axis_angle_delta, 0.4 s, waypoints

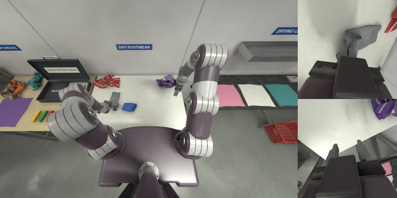R 471 -226 1013, 1 0 -100, 94 -35 1, 60. L 396 336 886, 48 -5 -88, 82 -34 47, 9. Base. Head 0 60. Camera 9 0 1690, 50 0 -87, 0 -100 0

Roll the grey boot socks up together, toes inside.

right position: 0.0 0.0 0.0
left position: -9.0 3.0 0.0; rotation: 0.03 0.98 0.17 0.3; gripper: 0.6
base: 0.0 0.0 0.0
